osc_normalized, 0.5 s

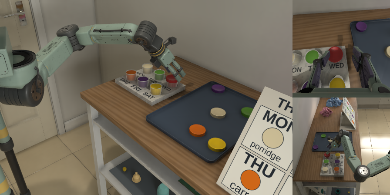R 808 44 96, 59 12 -80, 21 -98 0, 65. Base. Camera 293 -852 629, 33 77 -54, 92 -40 0

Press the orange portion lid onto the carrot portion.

[-0.131, -0.678, 0.034, 0.002, -0.002, -0.302, -0.08, 0.000, 0.000, 0.000]
